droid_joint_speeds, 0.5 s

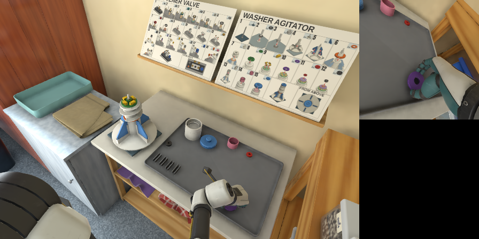R joints -16 45 81 8 -49 73, 320 -602 29, 0 0 -100, 53 -85 0, 53, tips 15 10 125, 24 77 125, 6 78 125, -10 40 61, -21 39 56. Torso joints 426. Base. Camera -60 -397 820, 73 3 -68, 8 -100 3

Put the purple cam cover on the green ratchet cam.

[0.15, -0.21, 0.21, -0.13, -0.23, -0.24, 0.60, 0.002, 0.002, 0.000, 0.000, 0.000, 0.000, 0.000, 0.000, 0.000, 0.000, 0.003, -0.004, 0.000, 0.002, -0.002, 0.000, 0.000, 0.000, 0.000]
